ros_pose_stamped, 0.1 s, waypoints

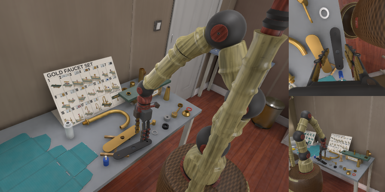R 361 75 92, -7 6 -100, -98 17 8, 60. Base. Camera -109 563 818, 57 -59 -57, -67 -74 9
pose: {position: {x: 0.3614, y: 0.0747, z: 0.0925}, orientation: {x: 0.642, y: -0.765, z: -0.047, w: 0.008}}
gripper: {position: 0.0596}
base: {forward: 0.0000, left: 0.0000, turn_left: 0.000}

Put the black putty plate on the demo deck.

pose: {position: {x: 0.3556, y: 0.0849, z: 0.0840}, orientation: {x: 0.665, y: -0.745, z: -0.053, w: 0.004}}
base: {forward: 0.0008, left: -0.0008, turn_left: 0.000}
